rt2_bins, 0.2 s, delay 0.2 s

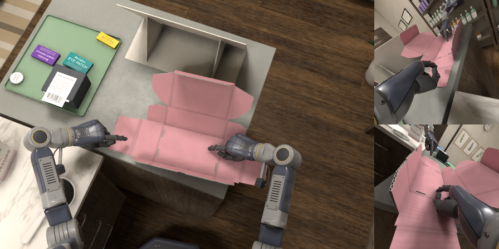R 537 -136 876, 0 28 -96, 31 91 27, 0, tips 33 78 94, 29 110 121, 6 40 64, -10 37 58, -22 37 54. L 497 270 906, 17 -30 -94, -45 82 -35, 0, tips 32 -78 94, 29 -110 122, 5 -40 64, -10 -38 59, -22 -38 55. Base. Camera 190 -58 2096, 33 6 -94, 19 -98 0

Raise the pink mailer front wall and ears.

0 128 128 128 128 128 128 255 128 128 128 128 128 128 128 128 128 128 128 128 128 128 128 164 120 126 123 126 129 255 128 128 128 128 128 128 128 128 128 128 128 128 128 128 128 128 128 128
